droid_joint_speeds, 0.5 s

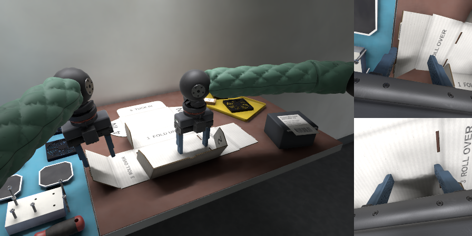R joints 94 10 -91 84 94 -89 73, 789 177 835, 0 0 -100, 2 -100 0, 80. L joints 112 63 -110 95 105 -85 31, 790 463 887, 0 -12 -99, 2 -99 12, 61. Torso joints 464. Base. Camera 218 493 1317, 79 -36 -50, -42 -91 0

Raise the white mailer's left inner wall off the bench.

[0.00, 0.00, 0.00, -0.01, 0.00, 0.00, 0.00, 0.27, 0.02, -0.05, 0.02, 0.02, 0.10, 0.03, 0.06, 0.46, -0.001, 0.000, 0.000, 0.000]
